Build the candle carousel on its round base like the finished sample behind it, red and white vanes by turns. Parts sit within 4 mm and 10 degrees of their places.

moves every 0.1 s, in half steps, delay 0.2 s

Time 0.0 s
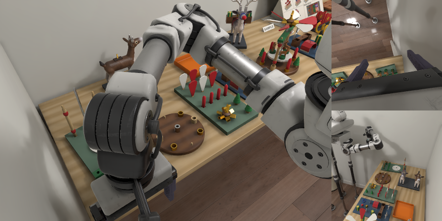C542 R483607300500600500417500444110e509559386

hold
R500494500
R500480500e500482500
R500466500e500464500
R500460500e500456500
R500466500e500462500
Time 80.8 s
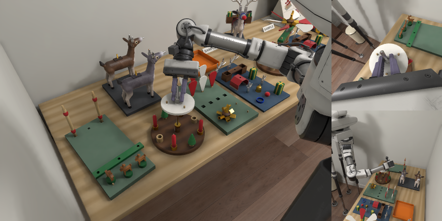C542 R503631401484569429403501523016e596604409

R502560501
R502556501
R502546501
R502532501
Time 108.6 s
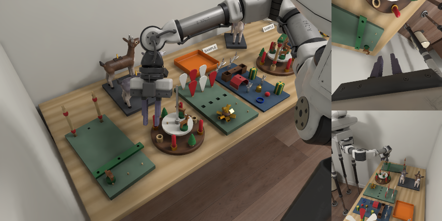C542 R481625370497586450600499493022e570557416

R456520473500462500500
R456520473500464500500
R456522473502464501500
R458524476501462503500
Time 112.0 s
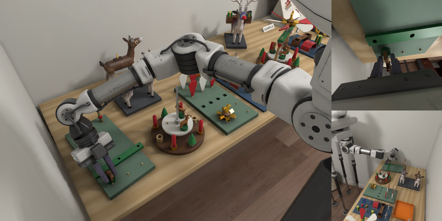C542 R451659352537586466569499572022e512582398

hold
hold
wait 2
R500488500
R502474501
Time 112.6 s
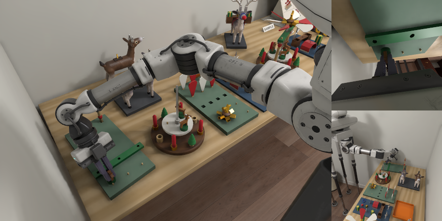C542 R451659352537586466569499572008e512582398

R510462509500502500500
R519452519500506500500
R530438531500514500500
R541430543498522499500
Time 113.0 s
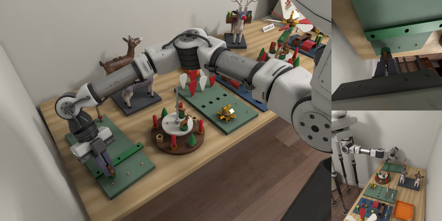C542 R453652354536587465571499571008e516577401

R550432554498526499500
R554438560498526499500
R555448564498526499500
R556456567500528500500e595476531
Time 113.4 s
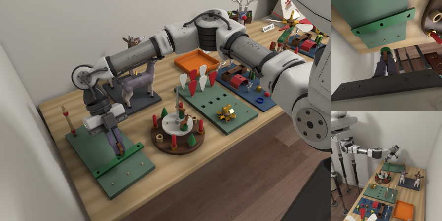C542 R463637365529587459582500557008e533569410

R559466572500528500500e592484526
R562474573498526499500
R564486576498526499500
R562498575498528499500
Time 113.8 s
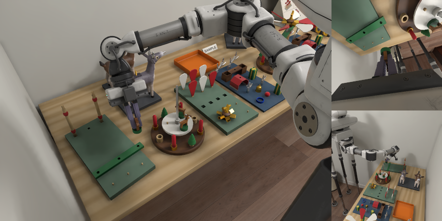C542 R476629381519586453592500538008e554564416

R562514573501526498500
R560530568501526498500
R549546550500522500500
R535556528500516500500
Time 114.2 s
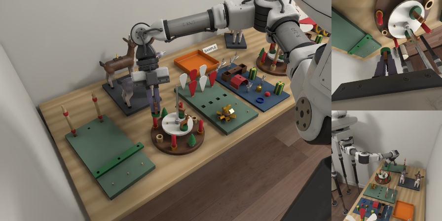C542 R489632396510586450598500519008e572564418

R518548510500508500500
R508532501500504500500
R503516497
hold
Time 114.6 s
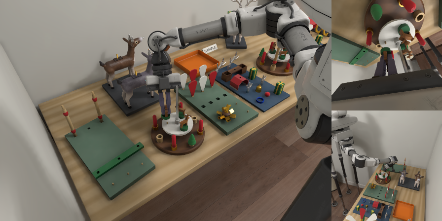C542 R494641400505586449599500511008e578569418

hold
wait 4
R501506503501502498500
R501512504503504499500
R501516504503504499500
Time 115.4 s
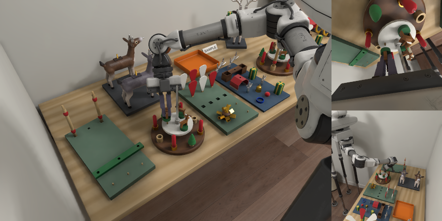C542 R494642400505586449599500510008e578569418

R501516503
R500516500500502500500
R500516500
R500516500
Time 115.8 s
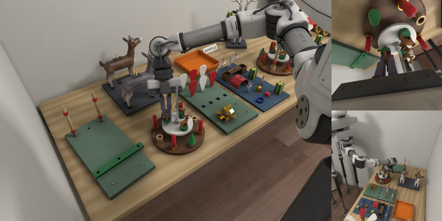C542 R494645400505586450600499508008e578571418

R500514500
R500508500
hold
hold
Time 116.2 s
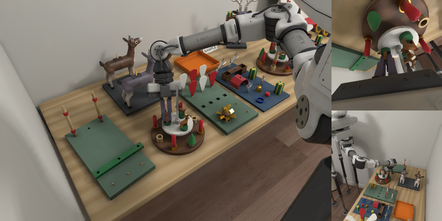C542 R494649400505586450600499507008e578572418

R500500500500500500514
hold
hold
hold
hold
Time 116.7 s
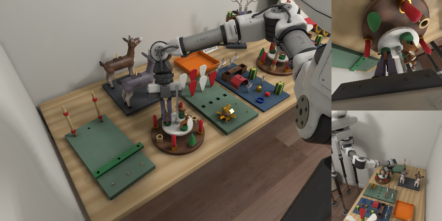C542 R494649400505586450600499507020e578572418

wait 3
R500488500
R500474500
R500454500
R498442499
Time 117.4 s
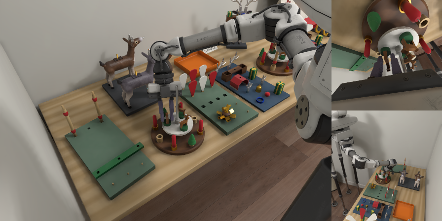C542 R494647400505586450600499507022e578571418

R494446500
R483456501503502499504
R460462506509504499500
R437464511513506498500
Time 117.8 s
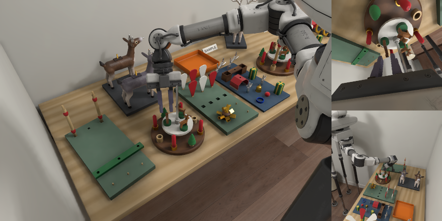C542 R493636401504587450600499507022e578564417

R418468519519510500500
R405472526523512499500
R400478528525512500500
R398482530525512500500
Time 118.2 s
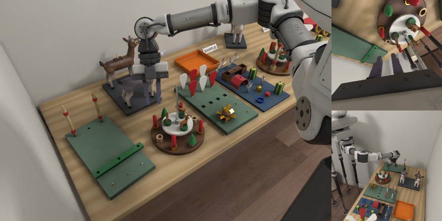C542 R478629404503592461600498501026e563558416

R397488531527512501500
R397490531528512499500
R399492532526514498500
R401492533525514500500
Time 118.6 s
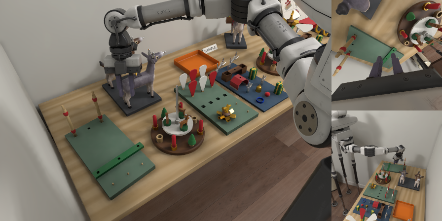C542 R456625410500598479600498492026e542553411

R410494531523512501500
R422496527519508500500
R443500521513504500500
R464502513
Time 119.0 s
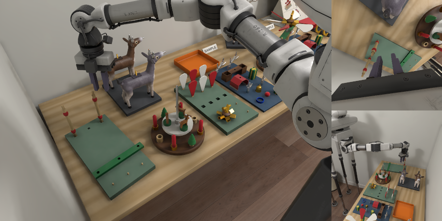C542 R435623417500600496598499482026e522555402

R485502508502502501500
hold
hold
hold
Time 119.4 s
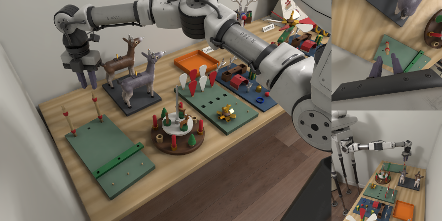C542 R429623419500600499598500481026e517556399

hold
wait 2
R504512499
R506524500
R504538501
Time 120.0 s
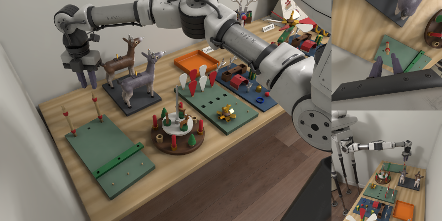C542 R429624419500600500598500481026e517557399

R500544500
R501540498
R500526500
R499512502502500501500
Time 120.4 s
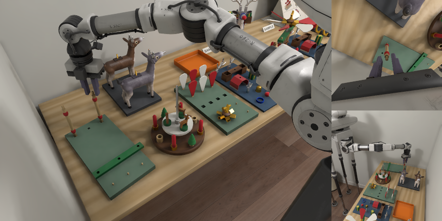C542 R429632419500600500598500481026e517560400

R500504500
hold
R502500501500500500474
hold
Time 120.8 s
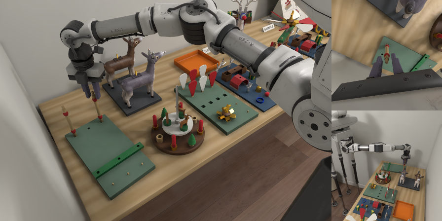C542 R429634419500600500598501481026e517561401

hold
hold
hold
hold
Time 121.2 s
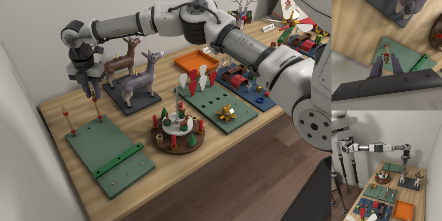C542 R430634419500600500598501481012e518561401

hold
hold
R500488500
R500476500
